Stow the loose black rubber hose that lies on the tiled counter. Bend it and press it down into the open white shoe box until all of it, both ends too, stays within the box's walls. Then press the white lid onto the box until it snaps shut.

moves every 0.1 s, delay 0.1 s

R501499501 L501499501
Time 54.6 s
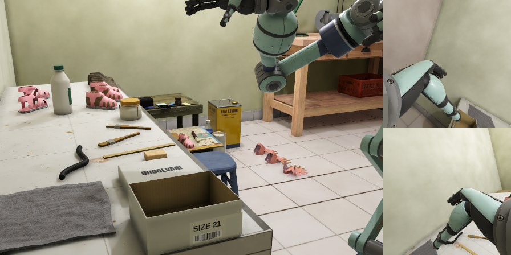C518 R509507504432546443427462557096t515488623i521606624m504606625r487607622e567558571 L575514415412545514532534589096t515512623i521394624m504394625r487393622e664565397

R501501501 L501500501
R501504501e499506495 L501504501e502506500
R501509501e498511495 L501509501e502511500
R501514501e498516495 L501514501e501516499
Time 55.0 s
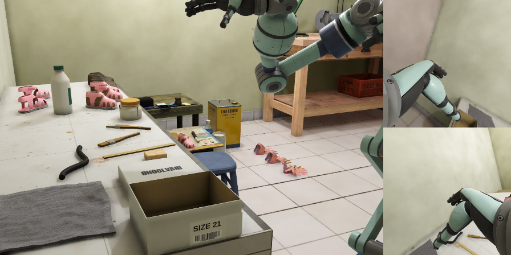C518 R509510504432546443427462557096t515488623i521606624m504606625r487607622e567560571 L576516415412545514532534589096t515512623i521394624m504394625r487393622e665567397

R501519501e499520496 L501518501e501520500
R501523502e500524496 L501522501e503524500
R501525502e501526496 L501524501e504526501
R501523501e500525496 L501524501e504525500
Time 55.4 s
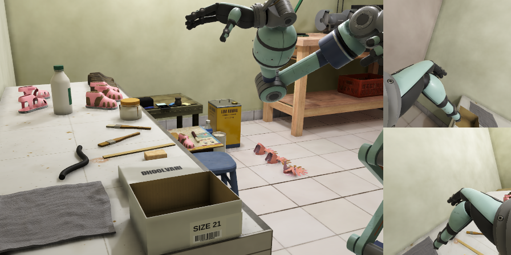C518 R509520504432547443427462557096t515488623i521606624m504606625r487607622e568569572 L576526414412545514532534589096t515512623i521394624m504394625r487393622e665577397

R501520501e499522495 L501521501e502522500
R501520501e499521496 L501520501e502521500
R501519501e498521496 L501518501e501520500
R501520501e498521496 L501519501e501521500
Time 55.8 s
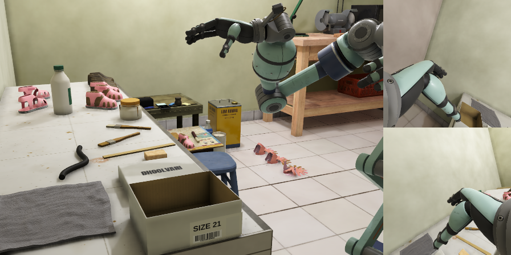C518 R509529504432546443427462557096t515488623i521606624m504606625r487607622e568578572 L576535414412545514532534589096t515512623i521394624m504394625r487393622e666586397

R501519501e498521495 L501519501e500521499
R501520501e498522495 L501520501e501522500
R501519501e498522495 L501519501e501521500
R501521501e499523496 L501520501e502522500
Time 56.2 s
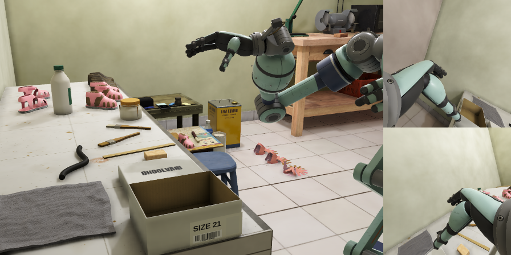C518 R509538504432546443427462557096t515488623i521606624m504606625r487607622e568587572 L576544414412545514532534589096t515512623i521394624m504394625r487393622e666595397

R501520501e499522496 L501519501e501521500
R501519501e498521496 L501519501e501521500
R501519501e498521496 L501519501e501521500
R501520502e499522496 L501520501e502522500
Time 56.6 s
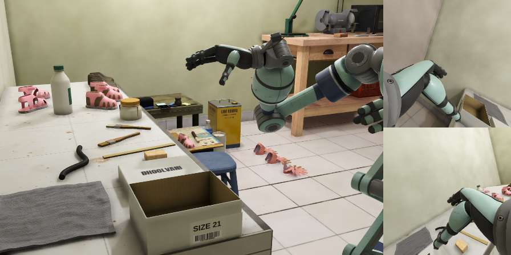C518 R509546504432546443427462557096t515488623i521606624m504606625r487607622e568596572 L576553414412545514532534589096t515512623i521394624m504394625r487393622e666604397

R501520501e499522496 L500520501e502522500
R501519501e499521496 L500519501e502521500
R501518501e498521496 L501519501e501520499
R501519501e498522496 L501520501e501522499
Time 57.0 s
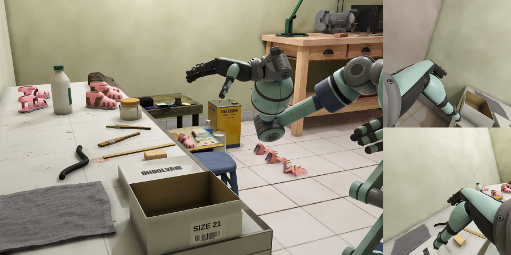C518 R509555504432546443427462557096t515488623i521606624m504606625r487607622e568605572 L575561415412545514532534589096t515512623i521394624m504394625r487393622e666612397

R501521501e499523496 L501520501e501523500
R501520501e499522496 L501519501e501522500
R501517501e498520496 L501517501e500520499
R501513501e495517495 L501514501e498517499
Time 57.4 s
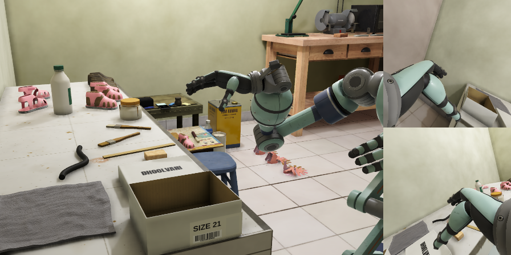C518 R509564504432546443427462557096t515488623i521606624m504606625r487607622e568613571 L576570415412545514532534589096t515512623i521394624m504394625r487393622e665621397

R501509501e496513495 L501509501e498513499
R501504501 L501503501
hold
hold
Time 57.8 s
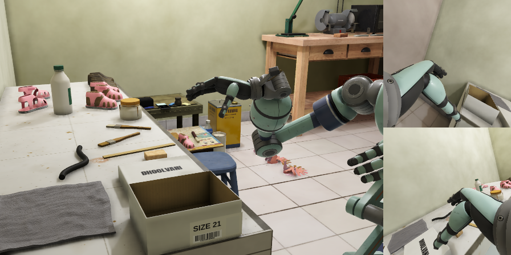C518 R509566504432546443427462557096t515488623i521606624m504606625r487607622e567616571 L576572415412545514532534589096t515512623i521394624m504394625r487393622e664624397

hold
hold
R496501501t500501500i500499500m500499500r500499500
R491503500501500500500t500504501i500496501m500496500r500496500
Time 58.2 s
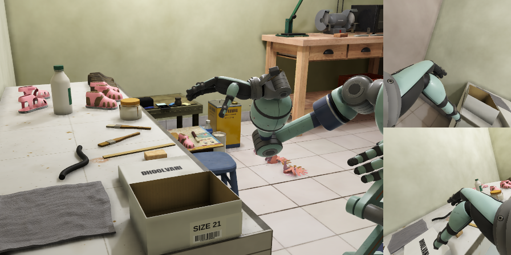C518 R509566504432546443427462557096t515488623i521605624m504606625r487607622e567616571 L576572415412545514532534589096t515512623i521394624m504394625r487393622e664624397

R483506499502500499500t500507501i500493501m500492500r500493500 L500500500
R475507497502500498500t500509501i500491501m500490500r500490500
R466510496502501498500t500511500i500490500m500489500r500489500
R459512496503501498500t500511500i500490500m500489500r500489500e493496491
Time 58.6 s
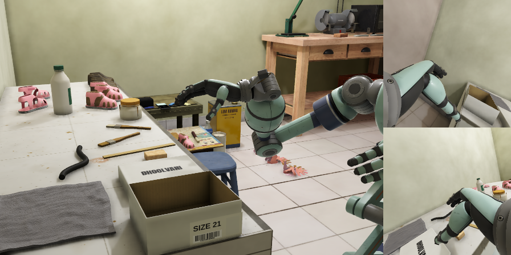C518 R498570503433550445426462556082t515498624i521595626m504596625r488596622e566616570 L575572414412545514532534589096t515512623i521394624m504394625r487393622e664624397

R455514496504500497500t500511500i500489500m500489500r500489500e491494490
R454513496504500497500t500511500i500489500m500489500r500489500e490493486
R454514495504501497500t500511500i500489500m500489500r500489500e489493482 L501499501
R454514494504501498500t500512500i500489500m500489500r500489500
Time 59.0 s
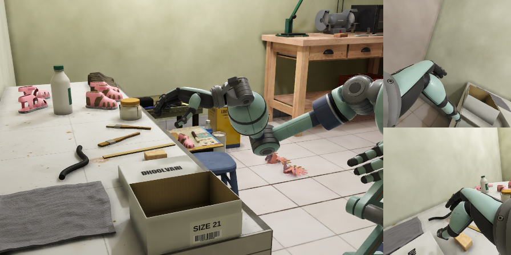C518 R478576500435556449425462554055t515511624i521581625m504582625r488582622e562613566 L575572414412545514532534589096t515512623i521394624m504394625r487393622e664624397

R453514494504500498500t500501500i500499500m500497500r500494500
R453513495504500497500t500508499i500495499m500498499r500494500
R454513495504501497500t500499500i500498500m500499500r500499500
R454513495504501498500t500503500i500495500m500495500r500497500
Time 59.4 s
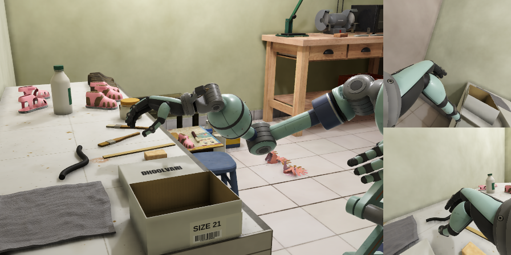C518 R458583498437562453423462552042t515519624i521575625m504577625r488574622e557608557 L576572415412545514532534589096t515512623i521394624m504394625r487393622e664624397

R453514495504501498500t500503500
R454513495504501498500t500509499i500496499m500498499
R457512494504501498500t501521496i500489498m500496499
R460511495503500498500t500500501i500500501m500499500
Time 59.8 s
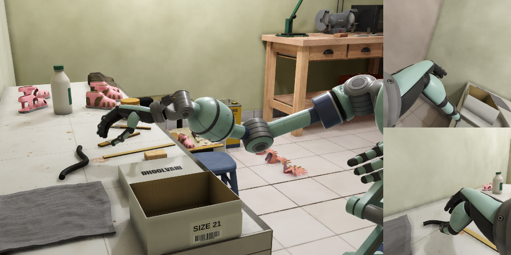C518 R438589495439567458423462551029t515527623i521570625m504573624r488573622e552600544 L576573415412545514532534589096t515512623i521394624m504394625r487393622e664624397

R465510496503500498500t500495501i500503501
R472508498502501498500m500501501
R482505498502501499500
R490503499t500498500
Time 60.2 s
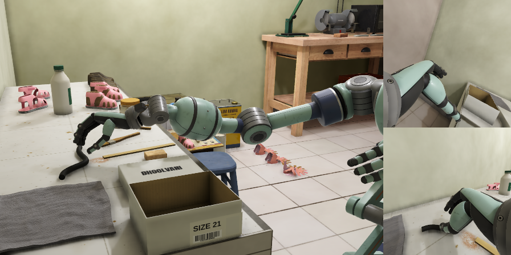C518 R425593494441571460421463549035t515522624i521572626m504572625r488573622e549588533 L576573414412545514532534589096t515512623i521394624m504394625r487393622e664624397

R497501501
hold
hold
hold
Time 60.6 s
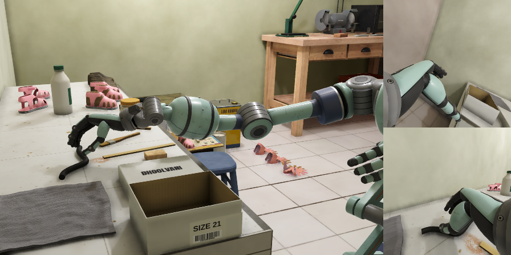C518 R423594494441571461422462549036t515521624i521573626m504572625r488573622e548585531 L576573415412545514532534589096t515512623i521394624m504394625r487393622e664624397

hold
hold
hold
R504498502
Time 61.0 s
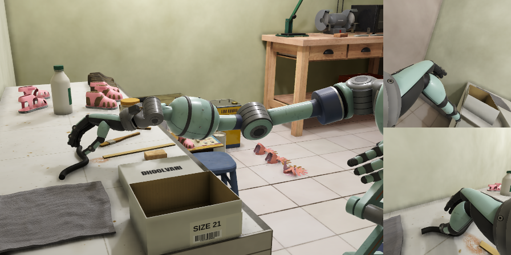C518 R423594494441571461422462549036t515521624i521573626m504572625r488573622e548585531 L576573415412545514532534589096t515512623i521394624m504394625r487393622e664624397

hold
hold
hold
R504502502
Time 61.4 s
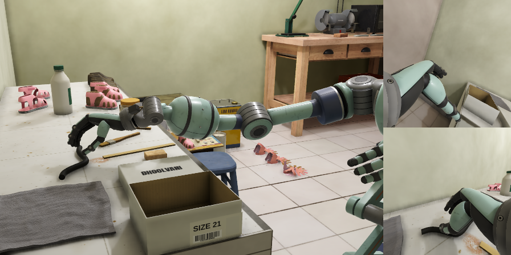C518 R423594494441571461422462549036t515521624i521573626m504572625r488573622e548585531 L576573415412545514532534589096t515512623i521394624m504394625r487393622e664624397

R503507502499499501500
R503514501497498501500
R502518501496497502500
R503519501496497502500
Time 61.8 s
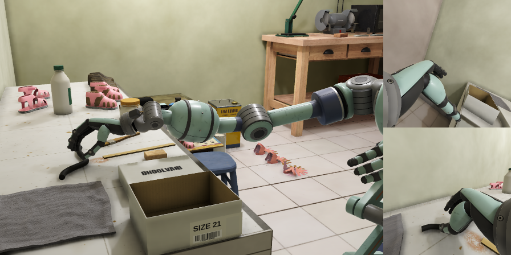C518 R423599493441568457421463549036t515521624i521573626m504572625r488573622e549588531 L576573415412545514532534589096t515512623i521394624m504394625r487393622e664624397

R505517501496498502500
R511510500496499499500
R518504500496500497500
R524500499497500496500e505517512
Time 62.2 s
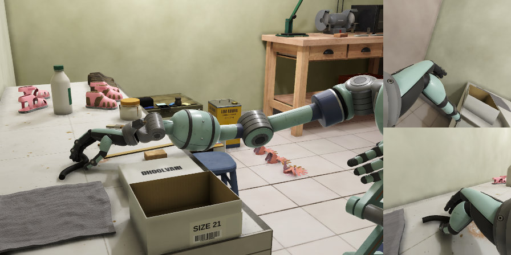C518 R426604493443566452420466549036t515521624i521573626m504572625r488573622e550595535 L575573414412545514532534589096t515512623i521394624m504394625r487393622e664624397

R528500498
R530500498
R530500497
R526499498500499499500
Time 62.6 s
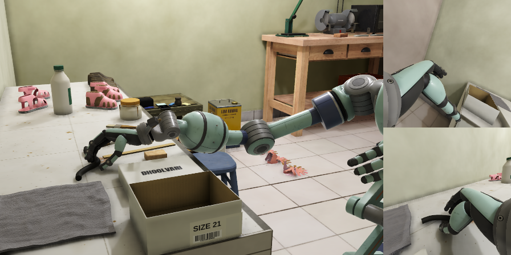C518 R438604491444567451419468549036t515521624i521573626m504572625r488574622e554605544 L576573415412545514532534589096t515512623i521394624m504394625r487393622e664624397

R520498500502498498500
R511498503506495497500r500498499
R503497504509492497500
R499496507512490496500
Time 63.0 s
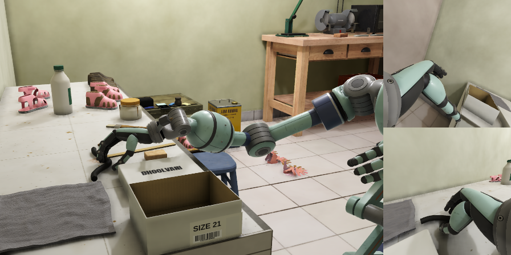C518 R443604492450573453415468541036t515521624i521573626m504572625r488572621e555605548 L576573414412545514532534589096t515512623i521394624m504394625r487393622e664624397

R500497507514489495500r500501500
R500497507514489495500r500501501
R500498506514489495500
R500498507514489496500
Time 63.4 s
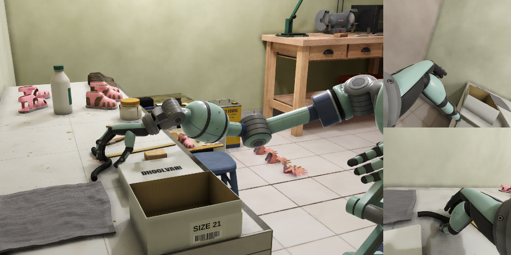C518 R442604495462585463408468520036t515521624i521573626m504572625r488573622e552598550 L576573415412545514532534589096t515512623i521394624m504394625r487393622e664624397

R501498507513489496500
R501499506513489495500
R501499506514489495500
R501499506514489495500
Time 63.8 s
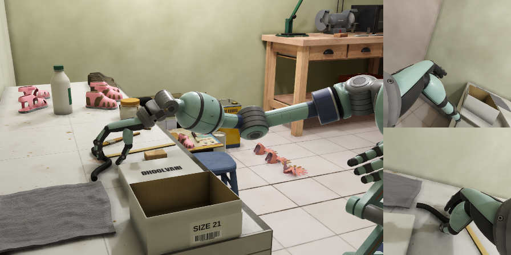C518 R442604498473593475404472499036t515521624i521573626m504572625r488573622e549591549 L576573415412545514532534589096t515512623i521394624m504394625r487393622e664624397

R501499506514489495500
R502499505514489495500
R502500505513490496500
R502501505509493497500
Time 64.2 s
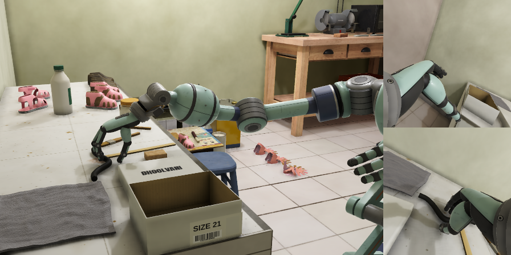C518 R442604501483598491404481479036t515521624i521573626m504572625r488573622e547583544 L576573414412545514532534589096t515512623i521394624m504394625r487393622e664624397

R503502503505495498500
hold
R503500501501500500500
hold
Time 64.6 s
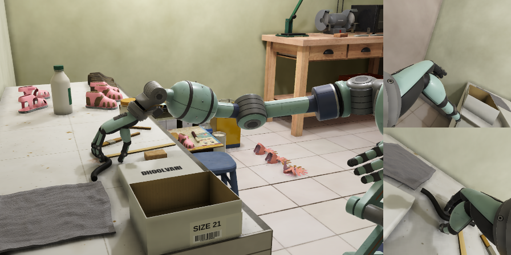C518 R443605501485599496405484474036t515521624i521573626m504572625r488573622e547581543 L576573415412545514532534589096t515512623i521394624m504394625r487393622e664624397

hold
Rt500501500i500498500m500498500r500498500
R502500501t500505500i500494500m500495500r500494500
R502501501m500495500
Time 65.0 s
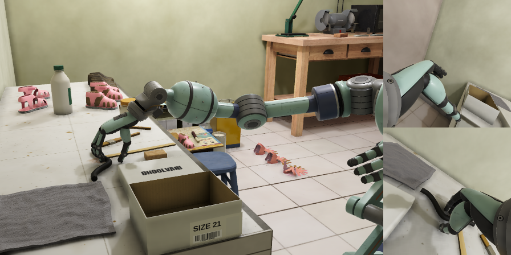C518 R443605501485599496405484474033t515522624i521571626m504570625r488571622e547581543 L576573415412545514532534589096t515512623i521394624m504394625r487393622e664624397

R503501501i500494500m500495500r500494500
Rt500504500i500494500m500495500r500494500
R503501502i500494500m500495500r500494500
Rt500504500i500494500m500495500r500493499
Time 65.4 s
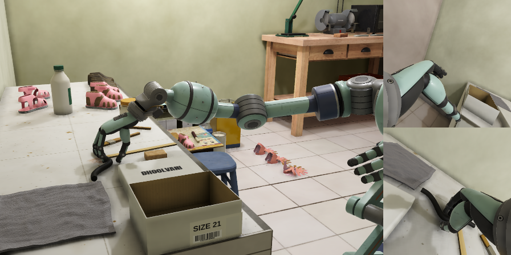C518 R443605501484599496405484474021t515528624i521563626m504564625r487566622e547581543 L576573415412545514532534589096t515512623i521394624m504394625r487393622e664624397

R503502501t500504500i500494500m500495500r500493499
Rt500504500i500494500m500495500r500493499
Rt500504500i500494500m500495500r500494500
R503503502t500505500m500495500r500494500
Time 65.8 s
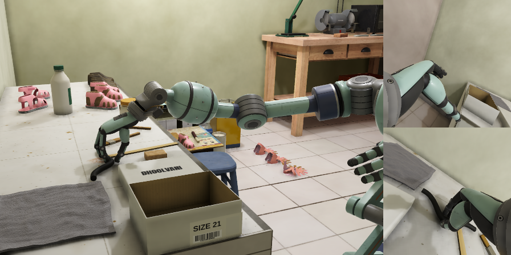C518 R442605501484599496405484474013t515530625i521558626m504558626r487560622e547581543 L576572414412545514532534589096t515512623i521394624m504394625r487393622e664624397

R503503502t500506500i500498499m500494500r500494500
R503500502t500507499m500493499r501493499
R503495502t499503499m500495499r501492499
R503486501t500509498i500492498m500497498r500492499
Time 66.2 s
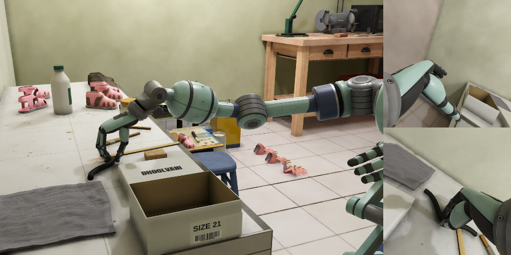C518 R443604502485599496405484474012t515530626i521559626m504555627r488553622e547581543 L575573414412545514532534589096t515512623i521394624m504394625r487393622e664624397

R503475501t500514496i499489497m500496497
R503467501t501517495i499488497m500495497
R503465501
R504466501r500499500
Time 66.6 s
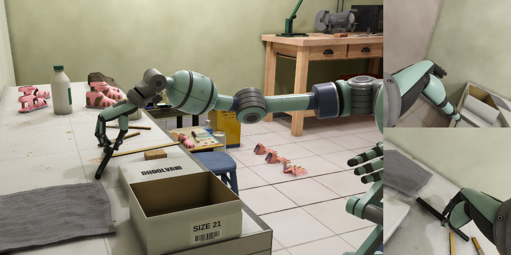C518 R442592502485599496405484474008t515532625i521557627m504553625r487549622e546573541 L575573415412545514532534589096t515512623i521394624m504394625r487393622e664624397

R504471500t501516495i499489496
R504479501i499489496r500499500
R504487501m501497499
hold
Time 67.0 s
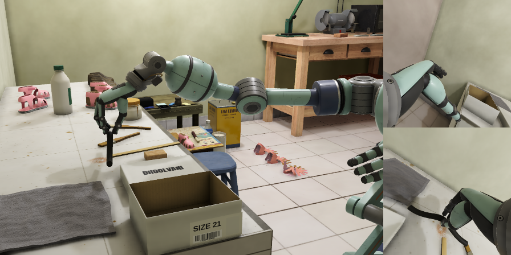C518 R443583502485599496405484474008t515532625i521557627m504553625r487548622e546567538 L576573414412545514532534589096t515512623i521394624m504394625r487393622e664624397

hold
R504499501
hold
hold
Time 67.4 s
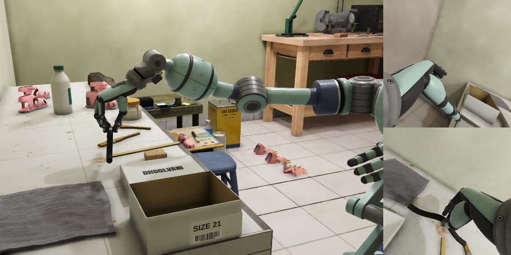C518 R443583501485599496405484474008t515532625i521557627m504553625r487548622e546567538 L575573415412545514532534589096t515512623i521394624m504394625r487393622e664624397

hold
R507496496500497501500 L501500502499501500500
R512492489501495503500 L501501502498503499500
R519486479502491506500 L500504503496505498500
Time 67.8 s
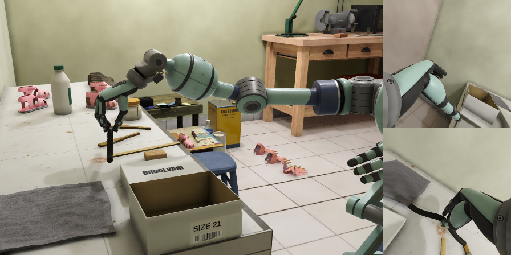C518 R444581499483598496406483470008t515532625i521557627m504553625r487548622e546568539 L576573415413546515533535588096t515512623i521394624m504394625r487393622e665624396

R525481471503488508500e500510501 L500506504494508498500
R528477466503485508500 L500508505492510497500
R530476464503484508500 L501509506490512496500
R531476464503484509500 L500510506489514495500
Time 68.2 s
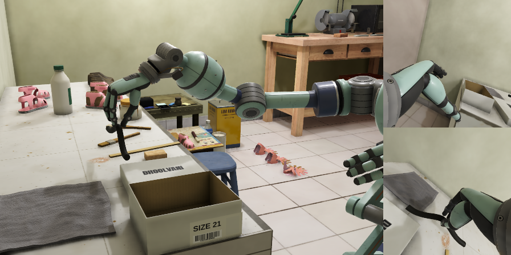C518 R454572485472596496417474451008t515532625i521557627m504552625r487548622e546573542 L575577417417552521547543578096t515512623i521394624m504394625r487393622e671623392

R531477463503484509500 L499511506489514495500
R530476464503484509500 L499511507489514495500
R530477464503484509500 L500511508489514495500
R530481464503484509500 L500511507489514495500e515486484
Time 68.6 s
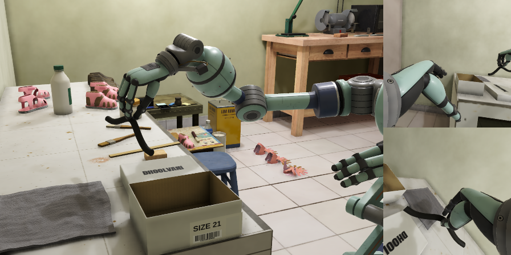C518 R466563469461592493435467432008t515532625i521557627m504552625r487548622e546574539 L575582420427562528564549558096t515512623i521394624m504394625r487393622e678619385

R530485464503484509500 L499511507489515496500
R530491464503484509500 L499511507489515496500
R530496463503484509500t501516495i500488496 L499511508489514495500
R529499464503484509500 L499511508489514495500
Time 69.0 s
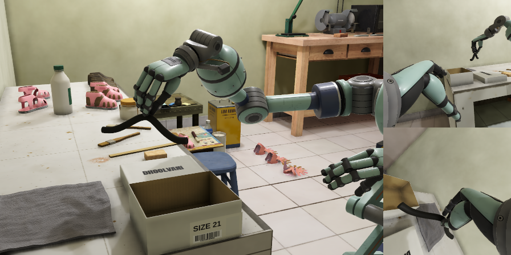C518 R478558453451586487457463418006t515532625i521557627m505550624r487548622e547575535 L575588423438572532578552535096t515512623i521394624m504394625r487393622e682613380

R530500464503484509500i499488496 L499511508489514495500
R529500465503484509500 L499511508489514495500
R529499465503484508500t501515496 L499511508490514495500
R529499465503485508500m500499500e503500481 L499511508490514496500
